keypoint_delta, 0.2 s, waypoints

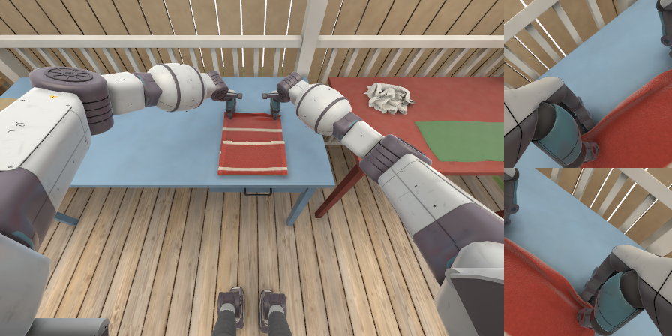R 118 683 756, -1 100 -6, -7 6 100, 12, tips 21 39 153, 30 72 155, 6 70 155. L -109 683 763, 0 100 -6, -13 -6 -99, 19, tips 21 -38 153, 30 -78 154, 6 -76 154. Base. Head 0 58. Camera 1504, 0 85 53, 100 0 0

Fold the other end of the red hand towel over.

R499503499502500507503500488t500505500i500493499m500494499 L500503499499500503498500492t500498500i500504500m500504500 E500500
